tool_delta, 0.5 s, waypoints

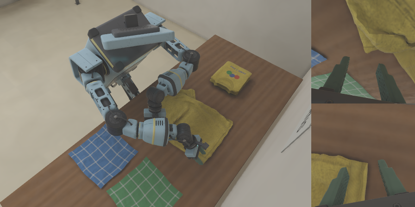R 274 1067 481, 54 82 -20, -34 0 -94, 50. L 33 1050 626, 1 91 -42, 100 2 5, 46. Base. Camera 1903, 3 79 61, 100 -4 0

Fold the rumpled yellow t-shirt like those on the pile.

R481502531 L524503549
